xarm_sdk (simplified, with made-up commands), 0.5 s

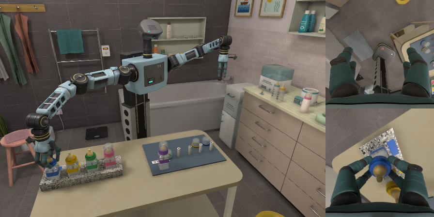R 189 -776 123, 0 0 -100, -52 85 0, 31, tips 18 -23 131, 19 25 131, -19 25 131, -19 -24 131. L 428 363 369, 0 0 -100, 52 -86 0, 112, tips 19 66 131, 19 -66 131, -19 -66 131, -19 66 131. Base. Camera 1104 -968 757, -62 66 -42, 73 69 0
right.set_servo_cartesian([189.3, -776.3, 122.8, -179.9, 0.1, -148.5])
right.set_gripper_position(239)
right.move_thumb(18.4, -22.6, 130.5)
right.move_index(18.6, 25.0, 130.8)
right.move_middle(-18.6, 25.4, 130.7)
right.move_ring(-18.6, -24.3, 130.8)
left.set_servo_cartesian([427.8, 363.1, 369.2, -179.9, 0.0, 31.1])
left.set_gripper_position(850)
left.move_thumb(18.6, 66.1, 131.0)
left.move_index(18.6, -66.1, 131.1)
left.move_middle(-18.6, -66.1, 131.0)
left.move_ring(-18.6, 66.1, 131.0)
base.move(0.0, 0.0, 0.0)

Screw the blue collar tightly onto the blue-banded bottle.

right.set_servo_cartesian([185.9, -775.4, 122.1, -179.9, -0.4, -224.9])
right.set_gripper_position(125)
right.move_thumb(18.1, -15.0, 128.3)
right.move_index(18.6, 12.2, 126.9)
right.move_middle(-18.6, 11.9, 126.9)
right.move_ring(-18.6, -11.3, 127.1)
left.set_servo_cartesian([427.8, 363.2, 369.2, -179.9, 0.1, 31.1])
base.move(0.0, 0.1, 0.0)
